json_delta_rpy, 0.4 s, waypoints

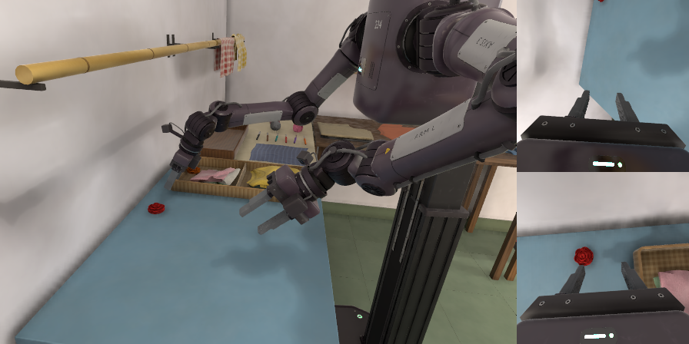R 644 -129 86, 45 -5 -89, -10 -99 1, 67. L 385 241 188, 75 -5 -66, -66 -11 -74, 49. Base. Camera 395 817 547, -2 -91 -40, -100 -1 6

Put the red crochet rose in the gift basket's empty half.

{"right": {"position": {"x": 20.9, "y": 50.8, "z": -24.8}, "rotation": {"roll": 0.2, "pitch": -0.4, "yaw": 1.0}}, "left": {"position": {"x": -0.1, "y": 0.1, "z": 0.0}, "rotation": {"roll": 0.1, "pitch": 0.0, "yaw": 0.0}}}
